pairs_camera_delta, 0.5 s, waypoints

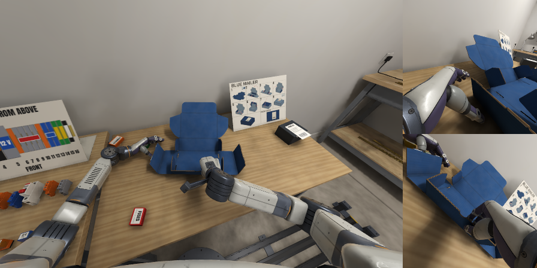R 17 174 610, -1 55 83, -19 -82 54, 0, tips 16 42 124, 22 55 125, 1 51 125, -12 48 121, -27 51 109. L -236 83 744, 82 38 43, -16 87 -47, 96, tips 15 12 123, 21 -105 124, 4 -107 126, -12 -107 122, -28 -101 104. Base. Head 0 45. Camera 616, 0 -71 -71

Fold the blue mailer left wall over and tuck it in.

R: position x=-1 y=-39 z=-7 rotation rx=-24.5 ry=+0.4 rz=-1.0 thumb thumb_x=+4 thumb_y=+35 thumb_z=-21 index index_x=-2 index_y=-20 index_z=-10 middle middle_x=+3 middle_y=-10 middle_z=-6 ring ring_x=+0 ring_y=-3 ring_z=-1 little little_x=-1 little_y=+1 little_z=+0 | L: position x=+8 y=+0 z=+1 rotation rx=+0.8 ry=+0.3 rz=-0.3 grip=-1 thumb thumb_x=+0 thumb_y=-1 thumb_z=+0 index index_x=+0 index_y=-1 index_z=+0 middle middle_x=+0 middle_y=+0 middle_z=+0 ring ring_x=-1 ring_y=+0 ring_z=+0 little little_x=-1 little_y=-3 little_z=-2 | base forward=+0 left=+0 turn_left=+0.0
